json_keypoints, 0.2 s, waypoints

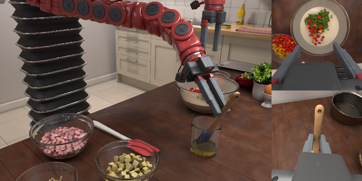R 888 -86 151, 73 -30 -61, -37 -93 0, 16. L 682 206 220, 0 0 -100, 0 -100 0, 80. Camera 1125 -613 415, -66 66 -37, 71 71 0
{"right": {"points": [800.2, -50.1, 224.7, 894.7, -69.1, 151.0, 881.4, -102.3, 151.1]}, "left": {"points": [682.7, 206.4, 339.6, 682.4, 156.2, 219.6, 682.4, 256.2, 219.5]}}

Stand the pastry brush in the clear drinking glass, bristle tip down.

{"right": {"points": [799.4, -49.7, 215.5, 891.0, -75.8, 141.8, 883.5, -94.5, 141.9]}, "left": {"points": [682.5, 206.1, 339.7, 682.4, 156.0, 219.8, 682.3, 256.0, 219.7]}}
